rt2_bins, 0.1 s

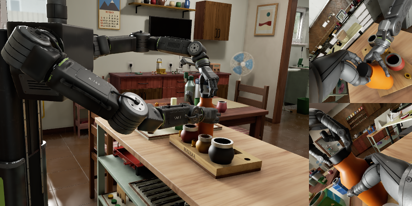R 577 270 147, -9 96 -26, 100 9 -1, 78, tips 13 -8 104, 18 82 106, 4 82 106, -10 82 103, -24 89 85. L 574 275 226, 1 2 -100, -60 80 1, 39, tips 17 -14 105, 20 -67 105, 4 -65 105, -9 -36 47, -18 -35 43. Base. Camera 479 -873 426, -11 97 -21, 99 12 4

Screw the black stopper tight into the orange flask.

0 129 123 129 128 128 128 2 128 128 128 128 130 128 128 129 128 128 129 128 128 129 127 128 129 128 127 128 126 126 128 129 128 128 126 128 128 126 128 128 128 128 128 128 128 128 128 128
